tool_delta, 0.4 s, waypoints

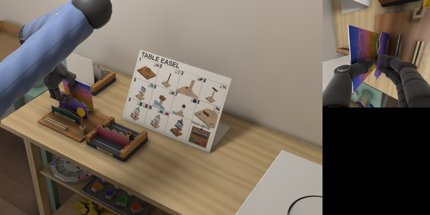R -386 1150 1683, 25 89 38, -50 45 -74, 13, tips 0 -19 176, 15 17 178, -15 17 178. Base. Camera 1269, 0 59 81, 100 0 0

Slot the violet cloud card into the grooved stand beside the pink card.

R501513532500500500500t500500500i500499500m500500500 B500500500
